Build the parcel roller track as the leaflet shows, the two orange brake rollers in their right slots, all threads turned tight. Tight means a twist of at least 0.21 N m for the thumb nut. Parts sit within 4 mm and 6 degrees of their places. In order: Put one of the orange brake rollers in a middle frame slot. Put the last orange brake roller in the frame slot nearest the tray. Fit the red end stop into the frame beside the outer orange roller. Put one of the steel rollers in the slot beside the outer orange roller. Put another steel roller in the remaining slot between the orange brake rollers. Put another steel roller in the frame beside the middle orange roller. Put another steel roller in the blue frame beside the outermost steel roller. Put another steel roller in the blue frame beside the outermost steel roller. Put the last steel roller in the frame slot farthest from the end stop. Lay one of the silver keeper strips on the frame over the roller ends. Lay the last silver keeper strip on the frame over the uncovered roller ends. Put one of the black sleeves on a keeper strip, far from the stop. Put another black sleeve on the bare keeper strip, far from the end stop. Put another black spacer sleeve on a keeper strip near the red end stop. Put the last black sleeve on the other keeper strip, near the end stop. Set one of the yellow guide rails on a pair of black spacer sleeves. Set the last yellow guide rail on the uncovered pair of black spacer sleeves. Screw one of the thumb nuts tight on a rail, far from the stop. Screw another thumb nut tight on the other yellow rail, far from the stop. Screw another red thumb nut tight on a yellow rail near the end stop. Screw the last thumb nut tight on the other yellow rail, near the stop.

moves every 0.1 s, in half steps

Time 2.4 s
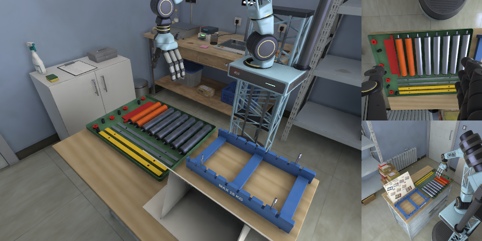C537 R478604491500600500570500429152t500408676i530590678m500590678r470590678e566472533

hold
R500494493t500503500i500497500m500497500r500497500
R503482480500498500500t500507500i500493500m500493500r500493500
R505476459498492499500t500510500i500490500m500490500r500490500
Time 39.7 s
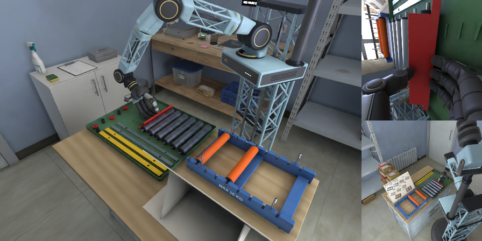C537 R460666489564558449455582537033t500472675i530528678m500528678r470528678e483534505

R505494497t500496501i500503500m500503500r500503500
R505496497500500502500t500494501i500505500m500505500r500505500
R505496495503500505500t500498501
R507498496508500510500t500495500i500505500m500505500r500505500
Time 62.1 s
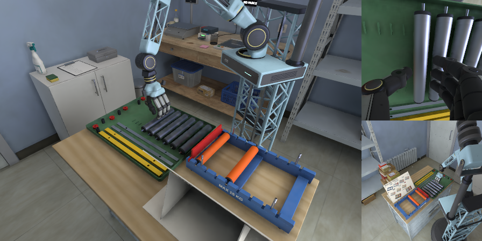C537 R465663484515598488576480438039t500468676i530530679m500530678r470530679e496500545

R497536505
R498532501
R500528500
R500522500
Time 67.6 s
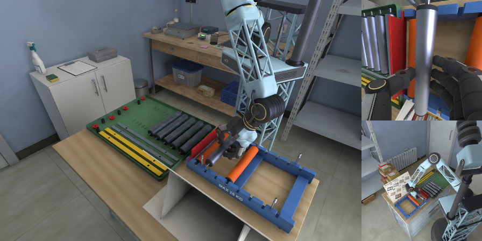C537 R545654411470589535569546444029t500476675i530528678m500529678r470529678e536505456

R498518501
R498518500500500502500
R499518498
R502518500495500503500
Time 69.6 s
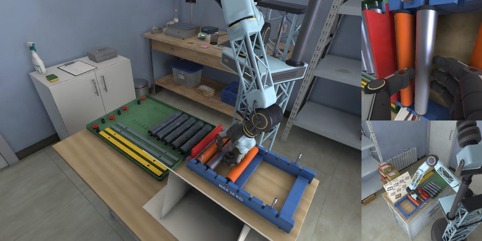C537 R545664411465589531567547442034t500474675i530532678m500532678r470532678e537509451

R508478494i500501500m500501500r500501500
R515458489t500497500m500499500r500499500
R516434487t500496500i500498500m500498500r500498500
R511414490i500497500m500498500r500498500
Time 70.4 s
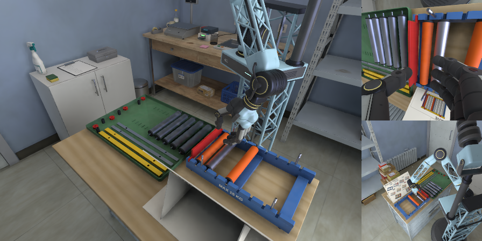C537 R541636415469592526570540440040t500468676i530530678m500531678r470531678e539487472

R416492580486500482500e522430586
R406494588485500480500e527434583
R400494594485500480500e517446579
R402498593484500482500e505460571
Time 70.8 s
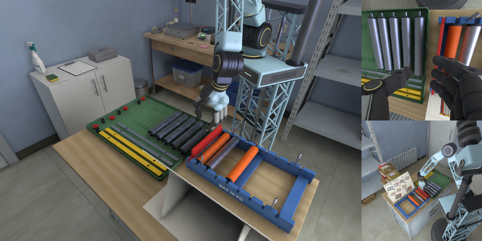C537 R524635431481597517574526438039t500468676i530530678m500530678r470530678e544474489

R408500586484500482500e494474566
R413498581484500483500e482484562
R416498580485500484500e473492559
R418500578487498484500e463498557
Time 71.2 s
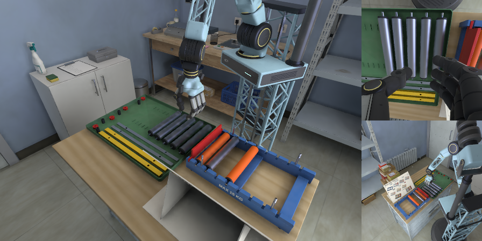C537 R505635449494600505576508436039t500468676i530530678m500530678r470530678e540470503

R419500576487498484500e459504558
R416502578485500484500e455510555
R416508580486500482500e448518549
R419522576485498484500e440528541
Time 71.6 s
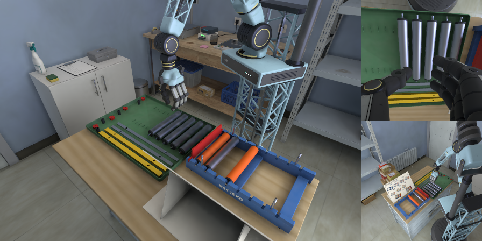C537 R485635468508599494576489436039t500468676i530530678m500530678r470530678e530472515

R438552559488498489500e429544527
R462578538494498492500
R482588516
R497584503
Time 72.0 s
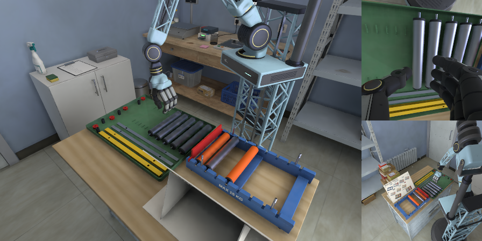C537 R475650477516598488576480438039t500468676i530530678m500530678r470530678e514483519

R502568499
R502548499
R500524500
hold
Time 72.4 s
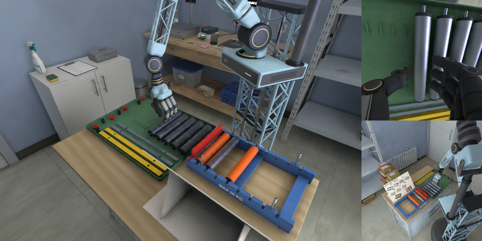C537 R475661476515598488576481438039t500468676i530530678m500530678r470530678e507490517

hold
hold
R500502500
R500516500
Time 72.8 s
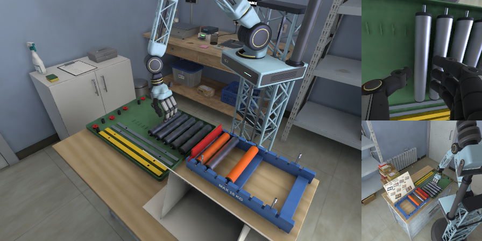C537 R475661476515598488576481438039t500468676i530530678m500530678r470530678e507490517

R500528502
R500534502
R500532502
R500528500498500500500
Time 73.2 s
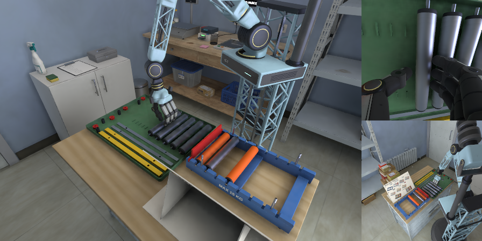C537 R475669477515598488576481438039t500468676i530530678m500530678r470530678e503495516

R500522500
R500514500
hold
hold
R500502500t500501501
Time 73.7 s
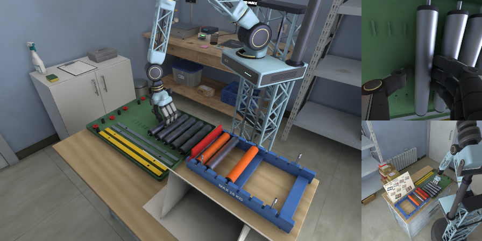C537 R475671477515598487576480438039t500468676i530530678m500530678r470530678e500498517

Rt500505500i500499500
Rt500508500
Rt500505500
Rt500505500
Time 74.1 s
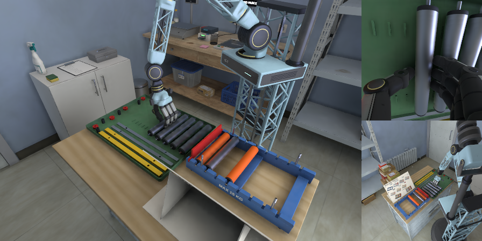C537 R475671477515598487576480438033t500474676i530530678m500530678r470530678e500498517

Rt500501500m500499500
Rt500510497i500494499m500494499r500494499
Rt500520492i500488497m500488497r500488497
Rt500527488i500484495m500484495r500484495
Ri500484495
Ri500483495m500484495r500484495
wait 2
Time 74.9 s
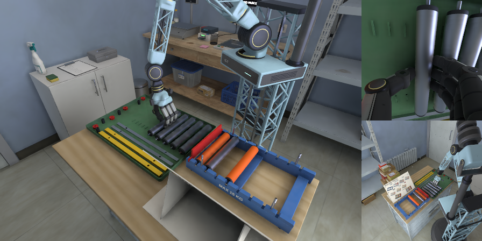C537 R475671477515598487576480438029t500476675i530529678m500529678r470529678e500498517

R500478500e516482494
R500452500
R500424500
R500402500
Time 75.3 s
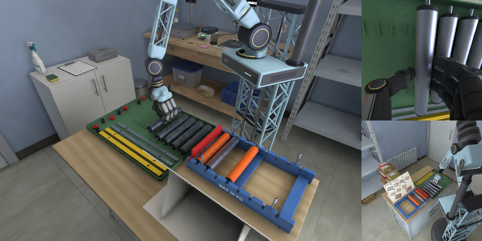C537 R475665476515598487576480438029t500476675i530528678m500528678r470528678e506491517

R506382493
R519376482502500499500
R548400456504500501500
R574436428505500503500e582452453
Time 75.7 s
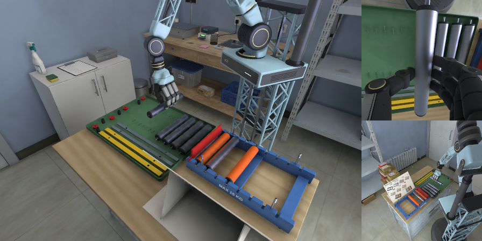C537 R480638472514598488576482438029t500476675i530528678m500528678r470528678e524475519

R588470415507502504500e564472442
R590488413507502504500e549486444
R591498416508500502500e536494454
R595498411507500504500e524500463
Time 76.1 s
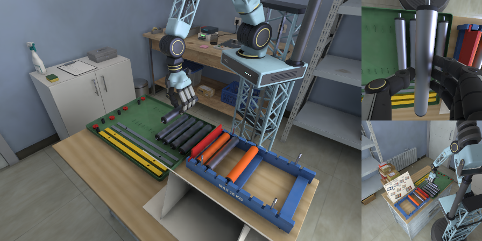C537 R499635454511599494576488436029t500476675i530528678m500528678r470528678e536471507

R598498405507500504500e514504469
R600496406505500503500e506508467
R600496406505500503500e501514463
R600498406505500503500e494520459
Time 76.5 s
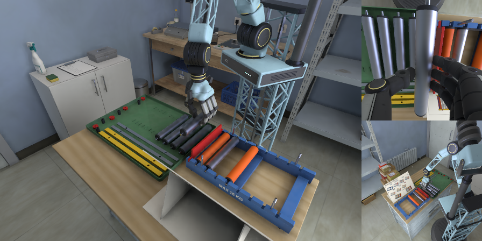C537 R521635434507600500576494436029t500476675i530528678m500528678r470528678e538472499

R595498410505500503500e498524452
R589498415505500503500e515520442
R589502417505500503500e528522431
R587512419505500503500e534526422
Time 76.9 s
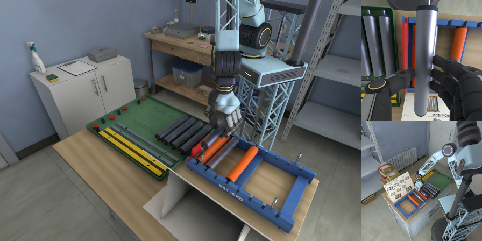C537 R541635415504600505576500435029t500476675i530528678m500528678r470528678e541477486

R575530430503502503500e528534421
R551556453501500502500e513544425
R527570476e502546436
R508562492e494538457
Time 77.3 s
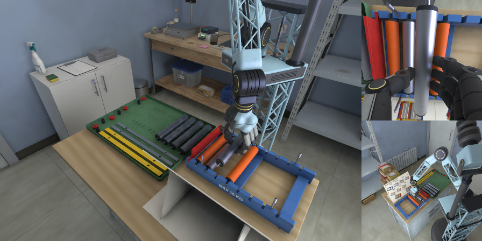C537 R553645404502600508576503435029t500476675i530528678m500528678r470528678e544486469

R500542500e494526474
R499518504e497512489
Re500502498
hold
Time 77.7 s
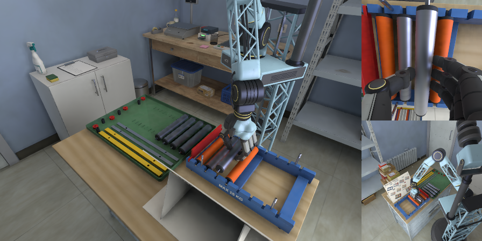C537 R553653403502600507576503435029t500476675i530528678m500528678r470528678e544489466

hold
hold
R497504503501502502500
R495512505
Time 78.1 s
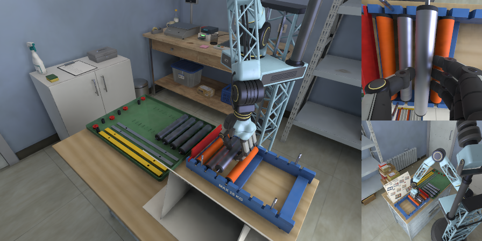C537 R553653404502600507576504435029t500476675i530528678m500528678r470528678e544489465

R497518503
R498518501
R498516500
R497516497498500501500
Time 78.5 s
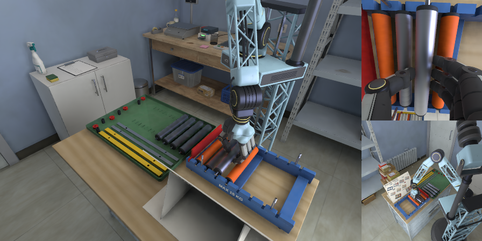C537 R552658404501600508576504435029t500476675i530528678m500528678r470528678e544492463

R498512500495500503500
R501506502493500504500
R502504500494500507500
R501504502495500505500
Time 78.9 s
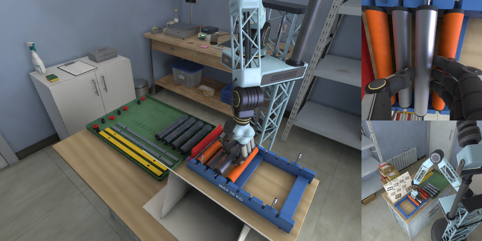C537 R552660404498600503576504435029t500476675i530528678m500528678r470528677e547492461

hold
hold
hold
hold
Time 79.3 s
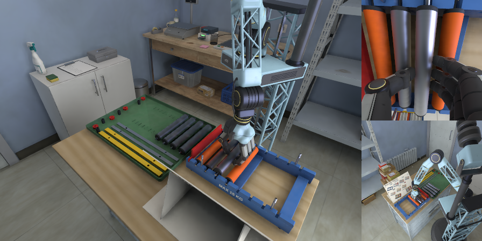C537 R552660404497600502575503434029t500476675i530528678m500528678r470528677e548491461

R500500502t500514495i500492498m500492498r500492498
Rt500501500i500499500m500499500r500499500
R500496500t500499500i500501500m500501500r500501500
R500492502
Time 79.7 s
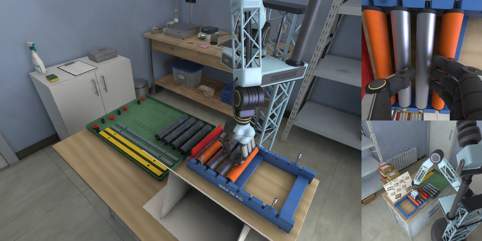C537 R552660404497600502575503434029t500476675i530529678m500529678r470529678e548491461

R500476500t500496500i500502500m500502500r500502500
R502458500t500492500i500503500m500504500r500504500
R502436499i500502500m500502500r500503500
R497420503r500501500
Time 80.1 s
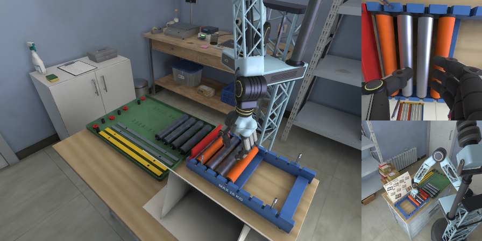C537 R553649404497600502575503434039t500469675i530531678m500532678r470532678e549486466

R481414520m500499500r500499500
R459420541499500498500i500499500
R432448565495498495500e494454579
R413478583496498493500e500464564
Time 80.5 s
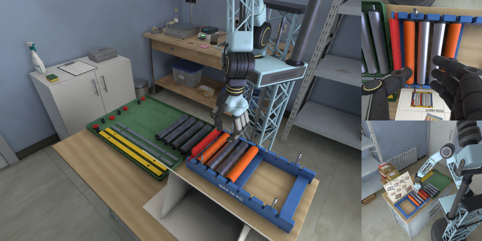C537 R542635414499600499576500435040t500468675i530530678m500531678r470531678e549475483

R408496588496500491500e499474553
R405500590496500493500e495480546
R404500593496500493500e489484543
R405498591494500492500e484488539
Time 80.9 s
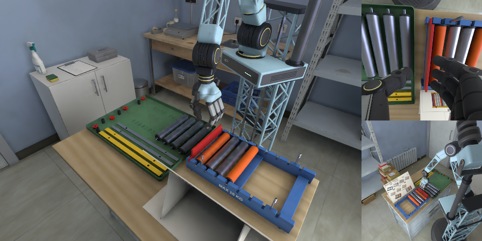C537 R524635431505600496576494435040t500468675i530530678m500531678r470531678e548470493

R405500590494498492500e481494532
R405500590495498495500e481498526
R410500587495498495500e480502522
R415500584495500495500e469506525
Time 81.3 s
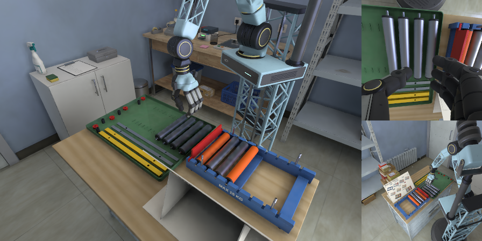C537 R504635450510599491576486437040t500468675i530530678m500531678r470531678e543469500

R415510582497500495500e450514535
R418524578497498495500e435524537
R438550559497498495500e428536523
R465572534e429546503
